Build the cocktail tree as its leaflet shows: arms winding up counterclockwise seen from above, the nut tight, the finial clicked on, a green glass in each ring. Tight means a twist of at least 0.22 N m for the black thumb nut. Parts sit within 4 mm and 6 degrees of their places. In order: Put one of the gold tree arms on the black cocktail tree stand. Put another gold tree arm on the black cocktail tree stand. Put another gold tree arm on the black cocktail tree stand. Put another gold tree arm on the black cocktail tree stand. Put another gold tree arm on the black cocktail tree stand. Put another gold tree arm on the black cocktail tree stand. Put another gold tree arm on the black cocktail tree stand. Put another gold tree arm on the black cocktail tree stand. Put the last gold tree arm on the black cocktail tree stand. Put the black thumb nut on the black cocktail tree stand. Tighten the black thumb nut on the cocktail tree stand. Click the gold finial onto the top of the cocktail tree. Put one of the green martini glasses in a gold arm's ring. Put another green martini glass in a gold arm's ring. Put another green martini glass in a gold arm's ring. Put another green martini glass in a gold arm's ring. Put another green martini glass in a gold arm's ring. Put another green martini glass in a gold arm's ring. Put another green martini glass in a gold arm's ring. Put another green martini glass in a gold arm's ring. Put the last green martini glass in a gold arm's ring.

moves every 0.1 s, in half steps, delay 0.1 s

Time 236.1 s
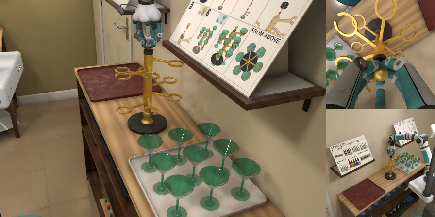C529 R489593539505600502592495539011t500488646i512496645m508511646r491512646l487496645e396502500

R499498496
R497492497
R497490497
Rt500510494i488504492m491488491r509488491l514504492
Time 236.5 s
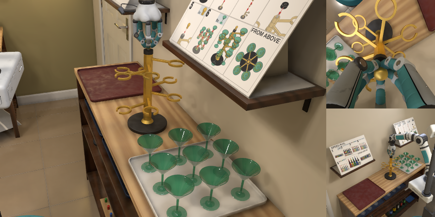C529 R489592539504600502592496539011t500488646i512496645m508511646r491512646l487496645e396502500

Rt500511494i486505491m490486490r510487491l515505491
hold
Rt500508495i489504493m492489492r508490493l512504493
R497494497t500503499i496501498m497496498r503496498l504501498
R497498497t500499500i501500500m500501500r500500499l499500500
Rr499500500
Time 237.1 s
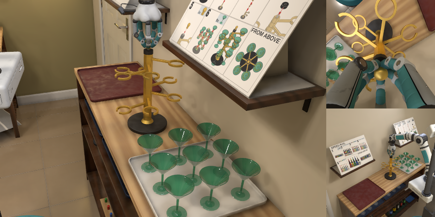C529 R489592539504600502592496539012t500487646i512496646m508511647r491512646l487496646e395501500

Rt500499499m500500499r500500499
Ri501499499m501500499r500500499l499499499
Rt500497500i503499499m502502499r499502499l497499499
Rt500492500i508497500m504505499r496505499l493497500
Rt500489501i511497501m506508500r493509500l490496501
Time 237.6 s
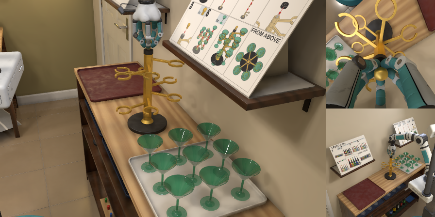C529 R489592539504600502592496540017t500485646i514495645m510514646r490514646l484495645e395501500

Rt500488500i512496501m507509500r493510500l489496501
Ri508498501m505506501r496506501l493498501
Rt500496500r499502501
hold
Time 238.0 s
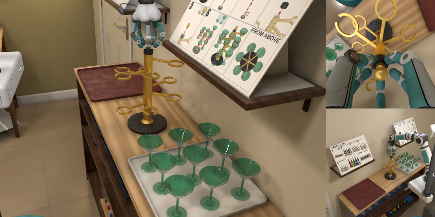C529 R489592539504600502592496540040t500472646i526492646m516522646r483524646l474491646e395501500

hold
R499478496
R499460496
R499452496
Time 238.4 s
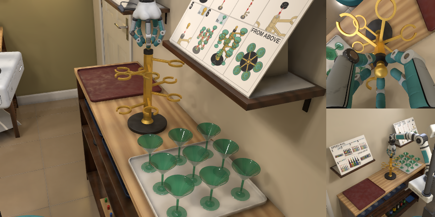C529 R489589539504600502592496539042t500471646i527491646m517523647r483524647l473491647e395501500

R497456497
R499474498
R499492498
hold
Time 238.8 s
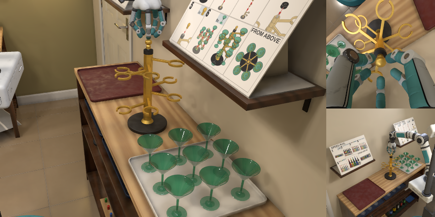C529 R489582539504600502592496539042t500471646i527491646m517523647r483524647l473491647e393500499

hold
Rt500509500i508497500m497497500r502496500l492497500
hold
Rt500507500r502497500
Rl497499500
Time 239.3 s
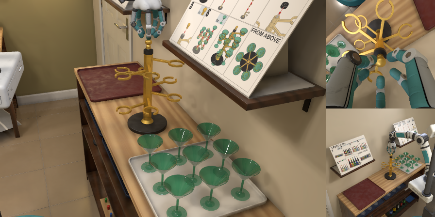C529 R489583539504600502592496539034t500478647i532490646m515521647r484521647l468490647e394500499

hold
hold
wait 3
R494494479503498497500
R490490455508498493500
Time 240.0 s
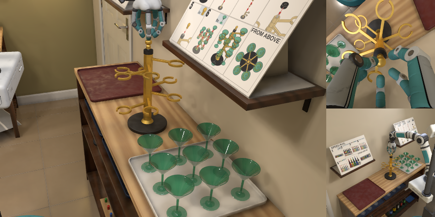C529 R489583539504600502592495540030t500480647i535489646m514520647r485520647l465489647e394500499

R483486425513496489500
R482488404516494486500
R484494393517494483500
R488502391517494483500
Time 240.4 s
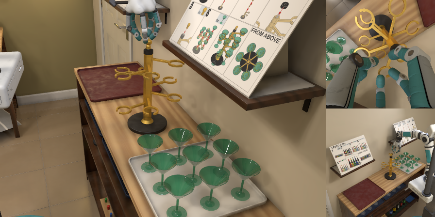C529 R486580522513598513589483542030t500480647i535489646m514520647r485520647l465489647e383495491

R493514392517494483500
R499526392515496482500
R505540396511500483500
R509548401510502486500
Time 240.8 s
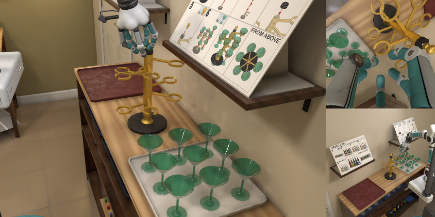C529 R485585499526593525584466542030t500480647i535489646m514520647r485520647l465489647e374492484

R510554405510502488500
R513554406512502485500
R513554408510500486500
R513554408510500486500
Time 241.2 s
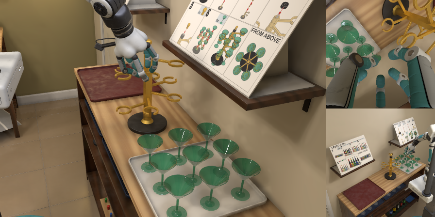C529 R489597478535587533580453537030t500480647i535489646m514520647r485520647l465489647e378493478

R515556407510502486500
R515556405509502484500
R513556408509502484500
R513556408509502484500
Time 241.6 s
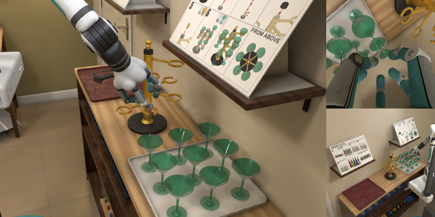C529 R492609458545580539575442532030t500480647i535489646m514520647r485520647l465489647e388497469

R512556410508500482500
R512558410508500480500
R510558411507500478500
R508560410506500476500
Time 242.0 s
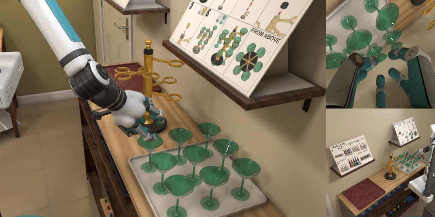C529 R496622438555571545566431528030t500480647i535489646m514520647r485520647l465489647e398507454

R506560411506500475500
R506560413505500473500
R507558419505500473500
R506556423503500473500
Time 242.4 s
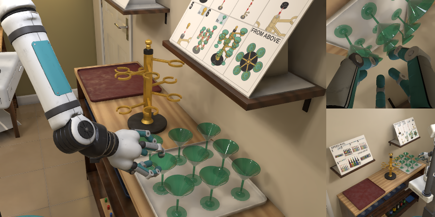C529 R498635419567557548551418525030t500480647i535489646m514520647r485520647l465489647e405522437

R510552433502500476500
R512548445503500480500
R516538473502500487500
R518526498500502494500
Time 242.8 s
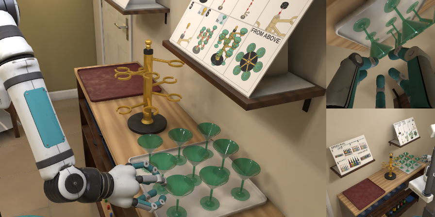C529 R501647405575544550537410523030t500480647i535489646m514520647r485520647l465489647e408541424

R512512509
hold
R496498501500500500500
hold
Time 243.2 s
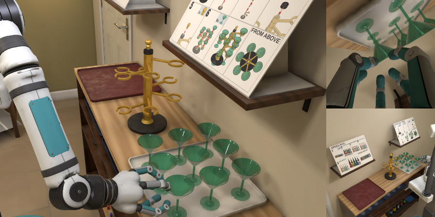C529 R503649405576543550536410523030t500480647i535489646m514520647r485520647l465489647e410545423

R499498503
R506504511
R511512519
R516518520
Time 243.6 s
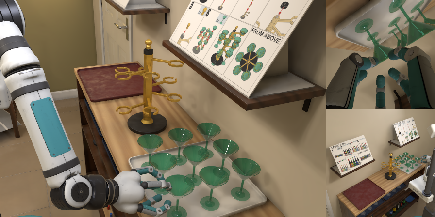C529 R504651407576543550536409523030t500480647i535489646m514520647r485520647l465489647e411546423

R515520518
R514518514
R510516509
R505508507
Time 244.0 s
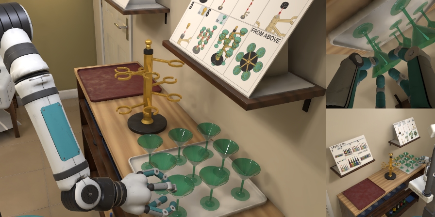C529 R508655410576543550536410523030t500480647i535489646m514520647r485520647l465489647e414549424

hold
hold
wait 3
R497498503
R498498505
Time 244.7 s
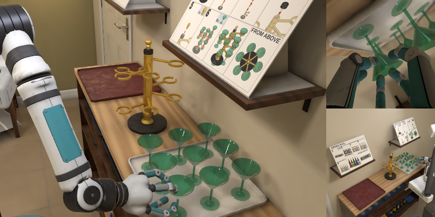C529 R509656410576543550536410523030t500480647i535489646m514520647r485520647l465489647e415550424

hold
hold
R496496501
Rt500506500m498496500r503496500
Rt500507499
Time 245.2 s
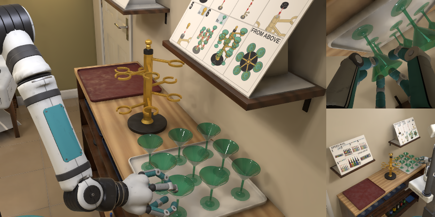C529 R508656411576543550536410523030t500480647i535489646m514520647r485520647l465489647e415550425

Rt500507499m498496500
Rt500508499m497497500r503496500
Rt500508498m497497500
Rt500509497m497497500r503496500
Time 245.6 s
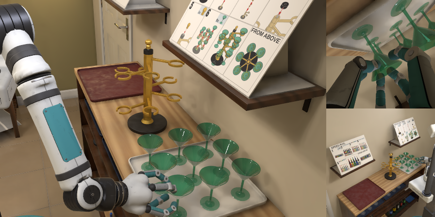C529 R508656411576543550536410523018t500488646i535489646m512516647r488516647l465489647e415550425

Rt500508497m498496500r503496500
Rm498496500
Rt500505498m499495500r503496500
Rt500506498
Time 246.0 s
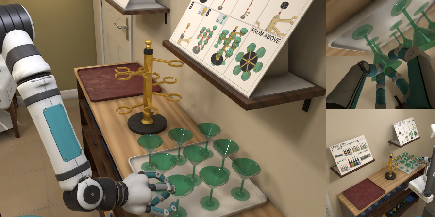C529 R508656411576543550536410523008t500497644i535489646m510514648r491513648l465489647e415550425

Rt500507497m499495500
Rt500507496r501496499
Rt500506495m500494499r501495499
R498496501t500506494m500493499
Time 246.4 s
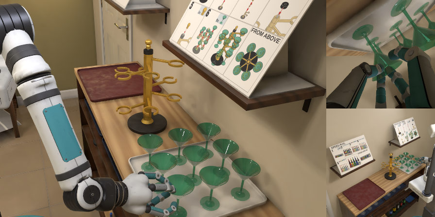C529 R508656411576543550536410523007t500498644i535489646m509514650r492513649l465489647e415550424

R496484501
R494470500
R488462496
R485464495
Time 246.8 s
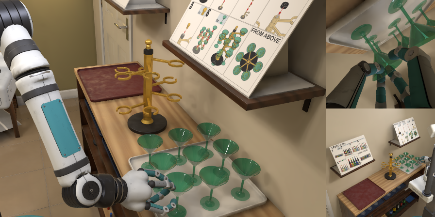C529 R508652410576543550536410523006t500498643i535489646m510512651r492512650l465489647e414548425

R489476498
R494490500
hold
hold
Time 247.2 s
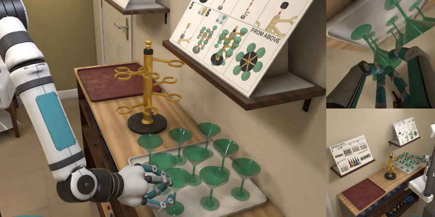C529 R506649410576543550536410523006t500498643i535489646m510512651r492512650l465489647e412544425

R503480503499494498500
R510458505499490498500
R519434510500484500500
R522420520500480500500
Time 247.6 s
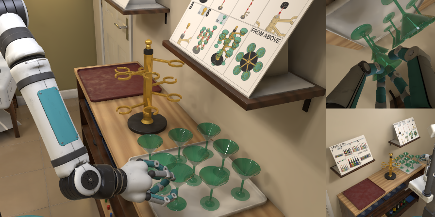C529 R508643410573543553534409525006t500497643i535489646m510512651r492512650l465489647e412543426

R526414531499476498500
R526418544499474498500
R522434560500476500500
R517452575502478499500
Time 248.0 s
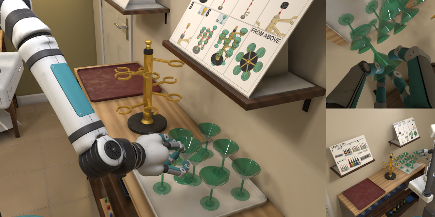C529 R514625418562543565529410532006t500498643i535489646m510512651r492512650l465489647e413538430

R512468587502478499500
R512480591502480499500
R511486594502482499500
R511488594502482499500
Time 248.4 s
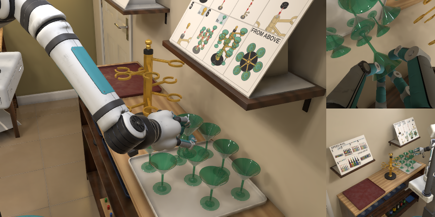C529 R517620438551542575524409535006t500498643i535489646m510512651r492512650l465489647e416534438

R511490594500482500500
R511494594500484500500
R513496593499484498500
R513500595499484498500
